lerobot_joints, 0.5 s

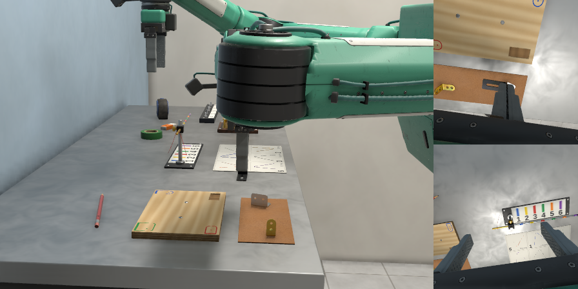R joints 91 32 -65 79 86 -115 46, 669 -219 240, 0 0 -100, 0 -100 0, 110. L joints 91 28 -88 117 91 -92 86, 464 50 84, 0 0 -100, -5 -100 0, 1. Torso joints 567. Camera 449 1042 349, 6 -97 -23, -100 -7 1
{"right_j1.pos": 91.3, "right_j2.pos": 32.0, "right_j3.pos": -64.9, "right_j4.pos": 79.1, "right_j5.pos": 85.8, "right_j6.pos": -115.4, "right_j7.pos": 46.3, "right_grip.pos": 100, "left_j1.pos": 90.9, "left_j2.pos": 27.9, "left_j3.pos": -88.2, "left_j4.pos": 116.8, "left_j5.pos": 91.4, "left_j6.pos": -91.8, "left_j7.pos": 86.3, "left_grip.pos": 1, "t1.pos": 567.0}

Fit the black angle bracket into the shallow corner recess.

{"right_j1.pos": 91.3, "right_j2.pos": 32.1, "right_j3.pos": -64.9, "right_j4.pos": 79.3, "right_j5.pos": 85.9, "right_j6.pos": -115.4, "right_j7.pos": 46.5, "right_grip.pos": 100, "left_j1.pos": 90.5, "left_j2.pos": 21.4, "left_j3.pos": -88.2, "left_j4.pos": 104.9, "left_j5.pos": 90.2, "left_j6.pos": -91.8, "left_j7.pos": 85.1, "left_grip.pos": 0, "t1.pos": 567.1}
